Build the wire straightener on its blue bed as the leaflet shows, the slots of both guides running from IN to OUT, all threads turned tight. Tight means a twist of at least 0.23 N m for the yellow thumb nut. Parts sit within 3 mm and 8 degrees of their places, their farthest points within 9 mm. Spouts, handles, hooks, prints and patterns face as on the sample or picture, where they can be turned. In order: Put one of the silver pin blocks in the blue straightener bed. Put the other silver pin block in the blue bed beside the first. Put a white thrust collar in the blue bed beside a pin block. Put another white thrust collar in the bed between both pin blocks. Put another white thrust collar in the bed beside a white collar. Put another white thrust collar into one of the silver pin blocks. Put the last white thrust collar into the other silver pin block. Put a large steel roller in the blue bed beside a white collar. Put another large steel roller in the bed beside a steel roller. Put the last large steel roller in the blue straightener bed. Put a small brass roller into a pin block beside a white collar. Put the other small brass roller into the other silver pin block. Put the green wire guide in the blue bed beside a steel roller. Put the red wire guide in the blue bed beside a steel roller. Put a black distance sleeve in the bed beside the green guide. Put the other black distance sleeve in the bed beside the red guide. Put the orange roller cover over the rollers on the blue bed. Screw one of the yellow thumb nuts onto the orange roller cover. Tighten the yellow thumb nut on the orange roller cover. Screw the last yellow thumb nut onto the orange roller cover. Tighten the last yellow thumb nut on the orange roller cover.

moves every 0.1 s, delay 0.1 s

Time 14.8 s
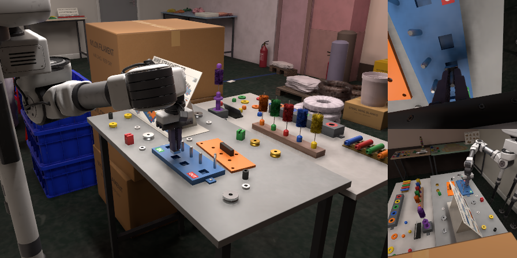C522 R485625515500600500418500443010e480547426

R500510500
R500508500
R500507500
R500507500
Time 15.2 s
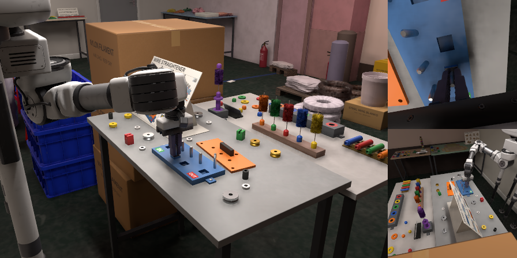C522 R485629515500600500418500443010e480549426

R500505500
hold
hold
R500500500500500500515
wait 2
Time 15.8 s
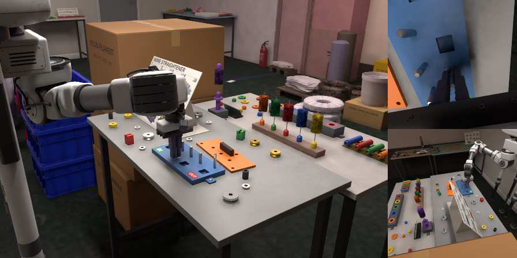C522 R485631515500600500418500443010e481550427

hold
hold
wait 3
R500498500
R500492500e500493500
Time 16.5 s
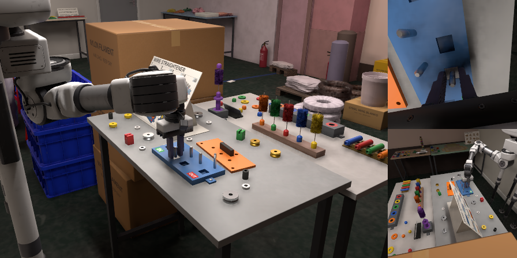C522 R485631515500600500418500443025e481550426

R500485500e501485500
R500478500e500478500
R500473500e499476500
R500475500e499477500
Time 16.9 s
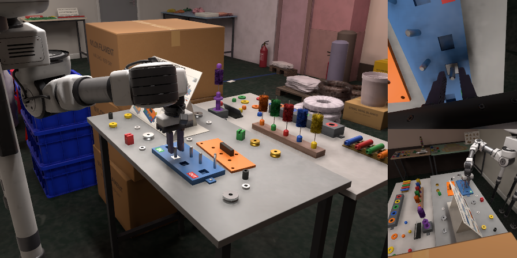C522 R485623515500600500418500443025e480541426

R500478500e500479500
R500479500e500479500
R500479500e500479500
R500479500e500479501
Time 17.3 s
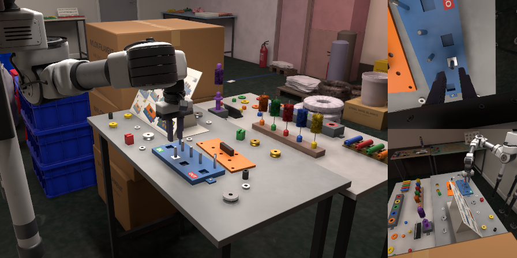C522 R485613515500600500418500443025e480532426

R500482500e501481501
R500488500e502485501
hold
hold
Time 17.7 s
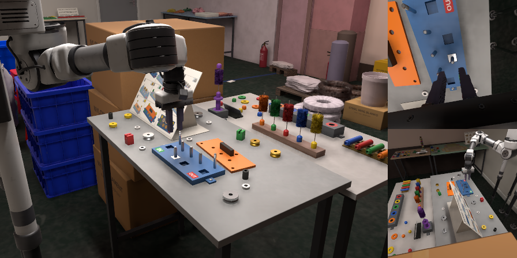C522 R485607515500600500418500443025e481526426

hold
hold
hold
B502502500
